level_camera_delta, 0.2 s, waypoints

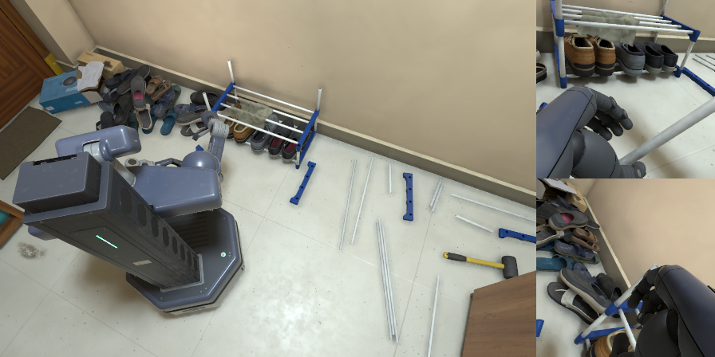R -360 1213 963, -17 94 30, -44 -34 83, 18, tips 17 23 107, 17 70 108, 6 43 74, -10 41 66, -21 39 60. L -530 1394 801, 67 66 -34, -52 9 -85, 40, tips 15 -19 124, 21 -74 125, 4 -74 126, -12 -75 122, -28 -77 109. Base. Camera 1586, -5 88 48, 100 5 0

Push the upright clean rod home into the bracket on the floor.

R500500500500500500501t500501500i500500500m500500499r500500499l500500500 L511509495500500500500t500500500i500500500m500499499r500500500l500500500
